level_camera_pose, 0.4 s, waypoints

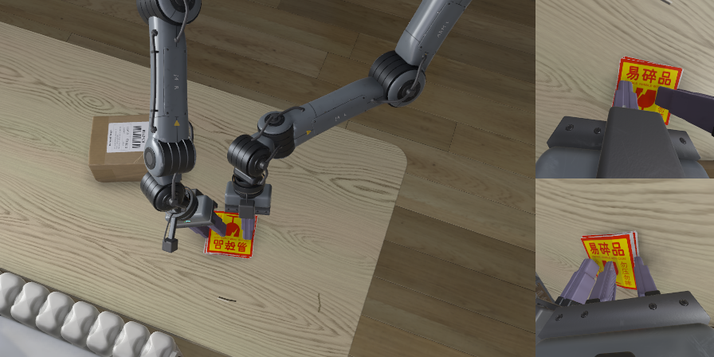R -124 1298 526, 40 92 -4, -91 40 8, 32. L -48 1304 524, -3 91 -42, -100 0 8, 0. Camera 1325, 0 89 45, 100 0 0
R469824382540592496409540508032 L488826381497591458400500508000

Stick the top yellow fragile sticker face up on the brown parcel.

R469822382552585496415552507032
